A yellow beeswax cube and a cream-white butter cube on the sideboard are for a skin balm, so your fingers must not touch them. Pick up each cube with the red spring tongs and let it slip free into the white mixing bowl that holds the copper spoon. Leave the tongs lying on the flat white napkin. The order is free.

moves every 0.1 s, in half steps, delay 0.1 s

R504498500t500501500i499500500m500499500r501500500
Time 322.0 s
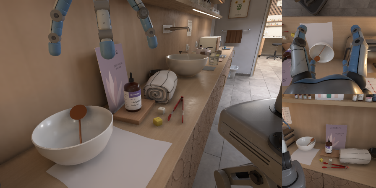C522 R487503310500600501402501478126t500427623i572500623m500572623r428500623e553460321

R509504513t500512500i488500500m500488500r512500500
R519514532
R530524555500498500500t500510499i490500499m500490499r510500499
R537532573500496500500t500507499i490500499m500490499r510500499
R544536582502496500500t500506500i489500500m500489500r511500500
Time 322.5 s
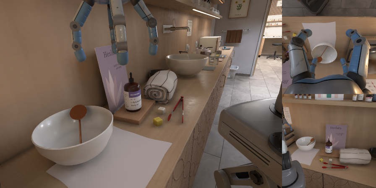C522 R491507319501600500403501477105t500440623i559500623m500559623r441500623e558455324

R547538586502496500500t500505500i489500500m500489500r511500500
R547540588t500506500i495500500m500495500r505500500
R545540588502498500500t500507500i496500500m500496500r504500500
R545540588502496500500t500500501i493500500m500493500r507500500
R545540588502496500500t500511500i475500496m500475496r525500496
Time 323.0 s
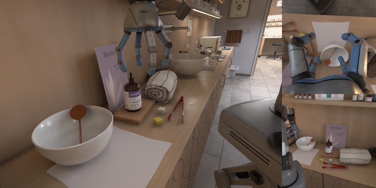C522 R503518343501600501404501474084t500450623i548500623m500548623r452500623e569448332

R547540588502496500500t500503500i501500500m500501500r499500500
R547538588502496500500i507500500m500507500r493500500
R545540586i512500501m500512501r488500501
R545540586502498498500
R547540588504496498500
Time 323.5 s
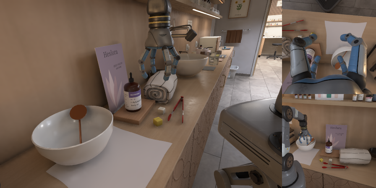C522 R516531369501600501405501470080t500453623i546500623m500546623r454500623e573448341

R547540588504496500500
R545540586502496500500
R545540588502496500500
R545540586
R547540586502498500500
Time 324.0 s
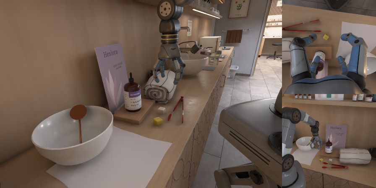C522 R528543393501600502406502467080t500453623i547500623m500547623r453500623e572452352

R547538588504496500500
R545538586504496500500
R545540586502496500500
R545540586502496500500
R545540588
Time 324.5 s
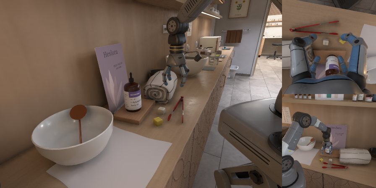C522 R539553415502600503407502463080t500453623i547500623m500547623r453500623e572458364

R545538586504498500500
R544536582504496500500
R542536578502496500500
R537532569502498500500
R530526557502498500500
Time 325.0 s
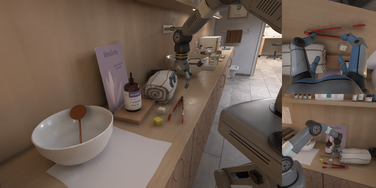C522 R550564438502600504408503461080t500453623i547500623m500547623r453500623e574472380

R522518544502498500500
R517512532
R512506521
R507502507
hold
